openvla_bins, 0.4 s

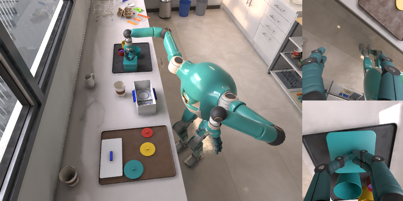R -183 -366 1777, 0 67 74, -100 0 -1, 6, tips 0 -17 144, 12 7 146, -12 6 145. L 302 216 1092, 0 66 75, -60 -60 53, 126, tips 0 75 145, 12 -74 147, -12 -74 147. Base. Camera 2025, 0 -66 -75

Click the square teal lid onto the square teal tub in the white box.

128 119 118 128 128 128 0 128 128 128 128 128 128 128 128 128 128 128 128 128 128 128 255 128 128 128 128 128 128 128 128 128 128 128 128
